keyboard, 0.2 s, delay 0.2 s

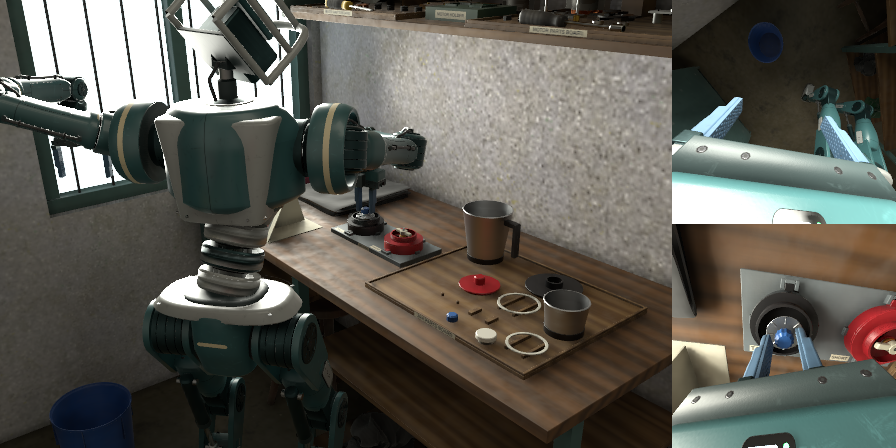R 66 697 1839, 0 100 0, 83 0 -55, 33. L -644 494 1608, -1 100 -1, 100 0 -7, 110. Base. Camera 779, -1 38 93, 100 3 0

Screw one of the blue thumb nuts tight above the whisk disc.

R> q22
